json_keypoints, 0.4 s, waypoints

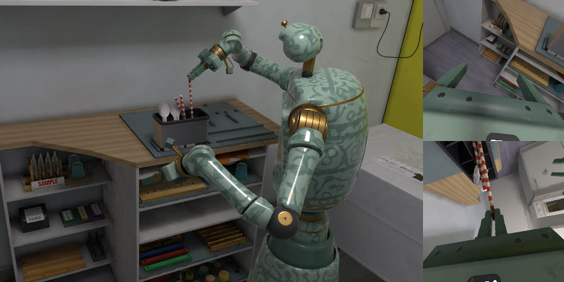R 520 -110 311, 66 41 -63, -53 85 -1, 8. L 535 298 92, 71 -41 -57, -49 -87 1, 110. Base. Camera 228 1472 782, 11 -90 -42, -99 -15 7
{"right": {"points": [440.1, -159.3, 386.7, 527.0, -121.8, 311.6, 512.1, -98.2, 311.4]}, "left": {"points": [448.9, 347.8, 160.4, 502.5, 242.0, 93.0, 566.7, 355.0, 91.9]}, "base": [0.0, 0.0, 0.000]}

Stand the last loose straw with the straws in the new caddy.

{"right": {"points": [451.2, -149.3, 331.7, 533.4, -115.2, 249.9, 518.0, -90.8, 249.7]}, "left": {"points": [449.6, 347.8, 160.8, 503.3, 241.9, 93.4, 567.4, 355.0, 92.3]}, "base": [-0.6, -0.2, 0.000]}
